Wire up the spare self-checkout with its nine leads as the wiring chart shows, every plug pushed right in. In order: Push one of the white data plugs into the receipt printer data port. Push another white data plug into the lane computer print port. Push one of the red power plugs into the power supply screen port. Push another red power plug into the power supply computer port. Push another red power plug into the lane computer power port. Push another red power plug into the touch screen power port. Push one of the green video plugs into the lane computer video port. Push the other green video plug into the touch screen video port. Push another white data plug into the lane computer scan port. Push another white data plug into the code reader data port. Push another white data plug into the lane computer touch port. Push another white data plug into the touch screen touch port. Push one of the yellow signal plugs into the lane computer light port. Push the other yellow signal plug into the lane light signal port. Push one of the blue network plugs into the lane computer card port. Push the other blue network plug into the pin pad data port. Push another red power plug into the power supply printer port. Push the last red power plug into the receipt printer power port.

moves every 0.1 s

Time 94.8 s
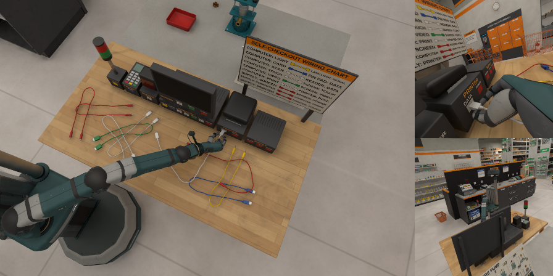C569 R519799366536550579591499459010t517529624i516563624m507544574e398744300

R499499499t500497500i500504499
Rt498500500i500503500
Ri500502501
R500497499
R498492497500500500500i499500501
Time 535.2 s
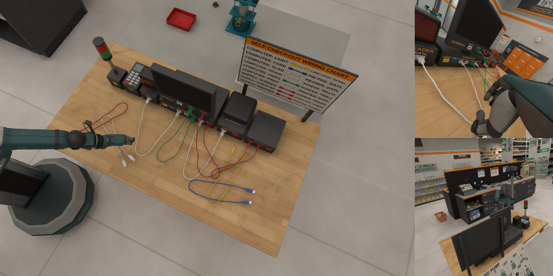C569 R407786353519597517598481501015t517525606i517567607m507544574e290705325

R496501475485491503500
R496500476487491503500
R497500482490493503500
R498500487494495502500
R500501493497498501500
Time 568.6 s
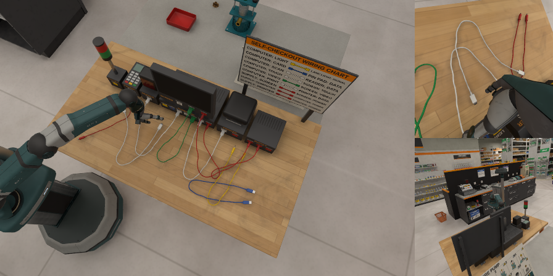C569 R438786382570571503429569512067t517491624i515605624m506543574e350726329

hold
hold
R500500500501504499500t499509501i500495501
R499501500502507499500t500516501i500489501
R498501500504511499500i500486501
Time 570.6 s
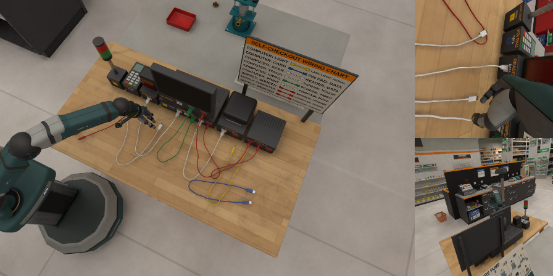C569 R436789379554577465488548587014t516526624i516567625m506543574e344712324

R499501498510517501500
R499501498510517501500
R499501498510517501500
R499501498510517501500
R500500498511516501500
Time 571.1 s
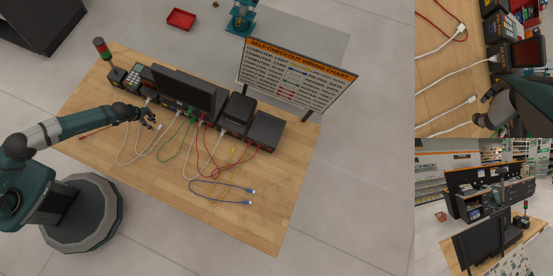C569 R435790378542584465516531594015t515525624i515568625m506543574e342708322

R500501498511516501500
R500501497511516501500
R499501497511516501500
R499501497512516501500
R499501497512516501500
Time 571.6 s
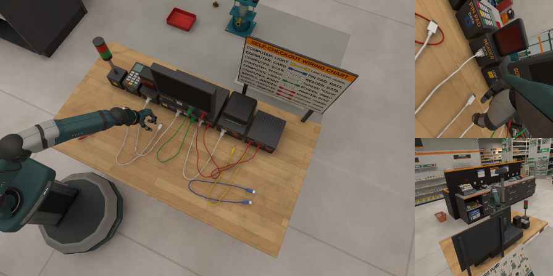C569 R435791376531591473543513590015t515525624i515568625m506543574e341705320

R500500496512516502500
R499501496512515502500
R499501496512515502500
R499501496512515502500
R500501496513515502500
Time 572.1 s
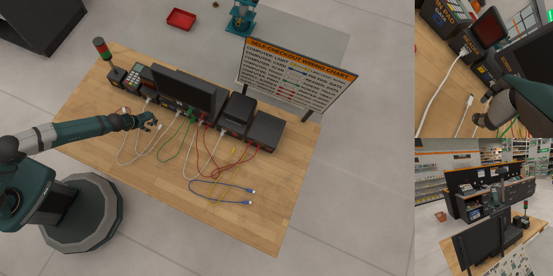C569 R434791375521597486565497576015t515525624i515568625m506543574e339702317

R500502496513515502500
R499501496513514502500
R499501495513514502500
R499502495514514502500
R499502495514514502500
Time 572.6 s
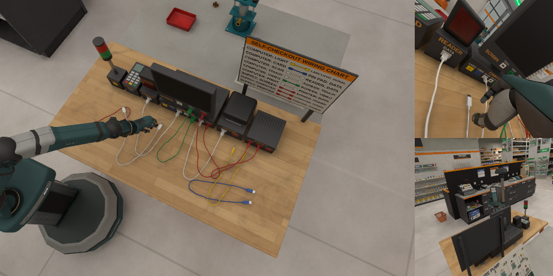C569 R434792374516599505583484554015t515525624i515568625m506543574e338699315

R498502496514513502500
R498502495514513502500
R499502495514513503500
R499502495515513503500
R499503495515513502500
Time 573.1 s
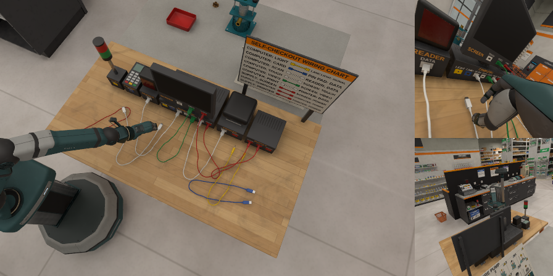C569 R433793372516595527593477527015t515525624i515568625m506543574e337698313

R498503495515512502500
R498503495515512503500
R498503496516512503500
R498503495516511502500
R498503495515510502500
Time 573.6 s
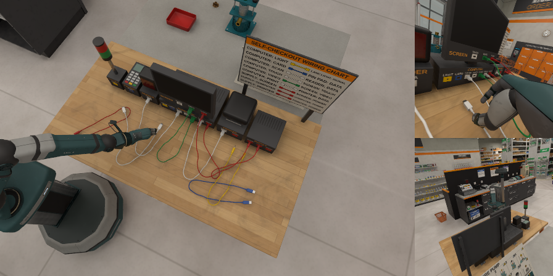C569 R432794371519585549597477501015t515525624i515568625m506543574e338697312

R499502497510507502500
hold
hold
hold
R499501498506504501500
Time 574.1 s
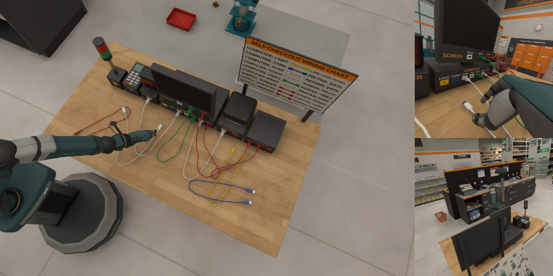C569 R432795371520582554598479495015t515525624i515568625m506543574e338698312

R498502496513508502500
R498504495517510503500
R498504496517510503500
R497505496517509503500
R497504496517509503500
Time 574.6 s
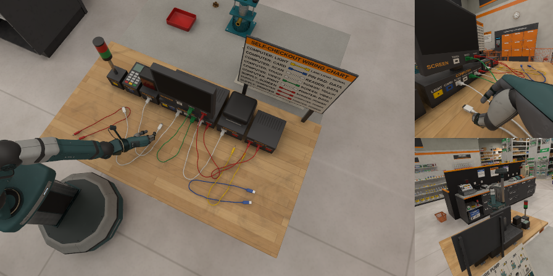C569 R431796369527565571596489473015t515525624i515568625m506543574e339699312

R498504496517508503500
R498503496516507503500
R498503497512506502500
R499502498509504501500
hold
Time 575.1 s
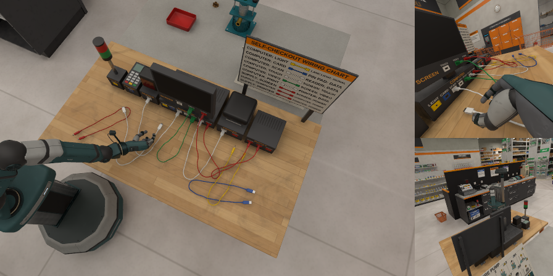C569 R430797368533549581593500462015t515525624i515568625m506543574e341701313

hold
hold
R504500501
R509500502
R511499502500501500500
R510499501
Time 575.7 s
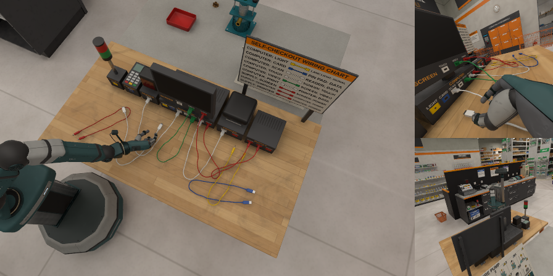C569 R433797369533549581592500462015t515525624i515568625m506543574e343703313

R506499500
hold
hold
hold
R504503507500499500500
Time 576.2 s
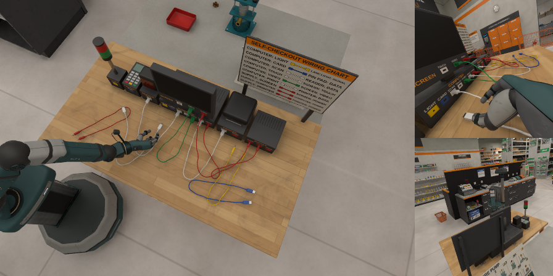C569 R435797369534549581592500461015t515525624i515568625m506543574e343703313

R508507515
R512510521500498500500
R513512522500498500500
R509513516
R505514509500499500500
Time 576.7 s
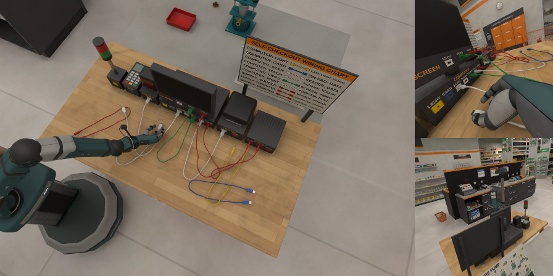C569 R440803379531549582594500465015t515525624i515568625m506543574e347711318

R502513503
R500512500
R499509499
hold
hold
Rt499504500i500496500
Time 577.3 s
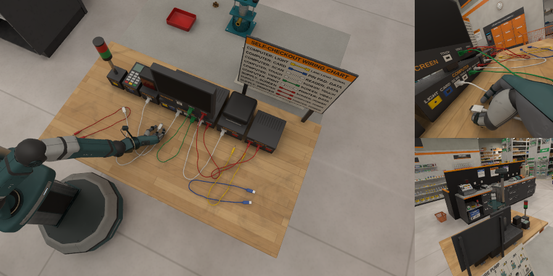C569 R440806379531548582594500465015t516526624i515568625m506543574e349714319

R500503500
hold
Rt499504500i500495500
hold
Rt499504500i500495500
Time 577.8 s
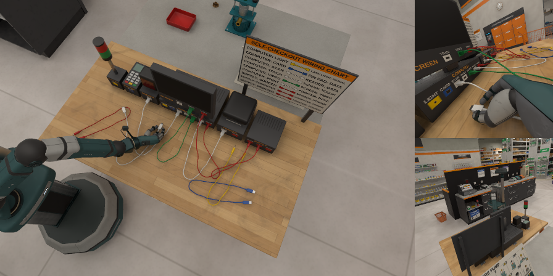C569 R441806379531548582594499465008t516531624i516564626m506543574e349715319

Rt499504500i500494500
Rt499504500i500494500
Rt498504500i500493500
Rt499504499i500494498
Rt500511497i502487496m500500498
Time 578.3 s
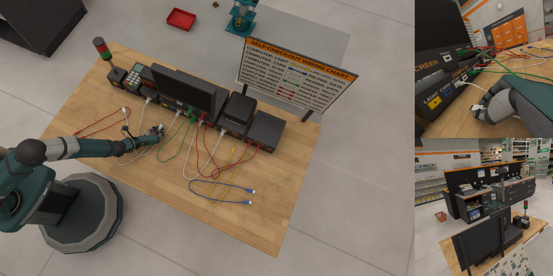C569 R441806379531548582594499465004t516533625i516560626m506543574e349715319

Rt500518494i503481493m500500497
Rt500519494i503481493
Rm500500497
Rm500500497
Rm500500497
hold
Rm500500497
